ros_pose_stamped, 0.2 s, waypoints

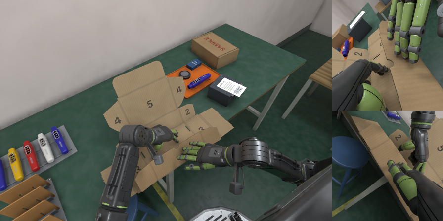R 297 -1 781, 4 1 -100, 83 56 4, 21, tips 55 104 74, 27 143 97, -4 137 116, -17 140 103, -40 123 85. L 453 74 765, 5 -1 -100, -15 99 -2, 96, tips 17 10 123, 24 -106 124, 7 -106 125, -10 -40 66, -22 -39 59. Base. Camera 117 237 1445, 56 -30 -77, -50 -87 -3
right_pose: {position: {x: 0.2971, y: -0.0007, z: 0.7815}, orientation: {x: 0.470, y: 0.883, z: 0.014, w: 0.018}}
right_gripper: {position: 0.0210}
right_thumb: {thumb_x: 0.0550, thumb_y: 0.1039, thumb_z: 0.0743}
right_index: {index_x: 0.0270, index_y: 0.1431, index_z: 0.0968}
right_middle: {middle_x: -0.0040, middle_y: 0.1366, middle_z: 0.1164}
right_ring: {ring_x: -0.0170, ring_y: 0.1401, ring_z: 0.1033}
right_little: {little_x: -0.0403, little_y: 0.1233, little_z: 0.0846}
left_pose: {position: {x: 0.4526, y: 0.0744, z: 0.7652}, orientation: {x: -0.076, y: 0.997, z: -0.009, w: 0.024}}
left_gripper: {position: 0.0960}
left_thumb: {thumb_x: 0.0166, thumb_y: 0.0105, thumb_z: 0.1228}
left_index: {index_x: 0.0240, index_y: -0.1057, index_z: 0.1243}
left_middle: {middle_x: 0.0069, middle_y: -0.1060, middle_z: 0.1250}
left_ring: {ring_x: -0.0096, ring_y: -0.0404, ring_z: 0.0663}
left_little: {little_x: -0.0215, little_y: -0.0387, little_z: 0.0593}
base: {forward: 0.0000, left: 0.0000, turn_left: 0.000}

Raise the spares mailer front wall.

right_pose: {position: {x: 0.2834, y: -0.0044, z: 0.8015}, orientation: {x: 0.461, y: 0.886, z: -0.033, w: -0.010}}
right_gripper: {position: 0.0180}
right_index: {index_x: 0.0263, index_y: 0.1433, index_z: 0.0966}
right_middle: {middle_x: -0.0070, middle_y: 0.1303, middle_z: 0.1201}
right_ring: {ring_x: -0.0172, ring_y: 0.1436, ring_z: 0.0993}
right_little: {little_x: -0.0398, little_y: 0.1232, little_z: 0.0854}
left_pose: {position: {x: 0.4511, y: 0.0758, z: 0.7564}, orientation: {x: -0.081, y: 0.996, z: 0.002, w: 0.022}}
left_gripper: {position: 0.0863}
left_thumb: {thumb_x: 0.0165, thumb_y: 0.0069, thumb_z: 0.1235}
left_index: {index_x: 0.0241, index_y: -0.1065, index_z: 0.1238}
left_middle: {middle_x: 0.0037, middle_y: -0.1039, middle_z: 0.1264}
left_ring: {ring_x: -0.0096, ring_y: -0.0405, ring_z: 0.0662}
left_little: {little_x: -0.0214, little_y: -0.0386, little_z: 0.0592}
base: {forward: -0.0006, left: -0.0003, turn_left: 0.000}
